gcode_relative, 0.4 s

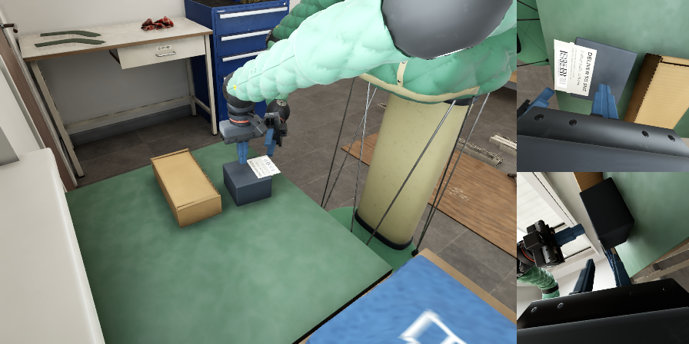R 476 -144 834, 70 70 -12, -21 4 -98, 30. L 597 -107 862, 0 0 -100, 98 -18 0, 0. Base. Camera 974 514 1374, -45 -65 -61, -83 56 1

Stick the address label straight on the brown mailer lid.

T1 G91 G1 X15.6 Y17.6 Z-2.8
T2 G91 G1 X-2.7 Y-3.2 Z-24.6 A0.1 B0.0 C-0.5 S0.0
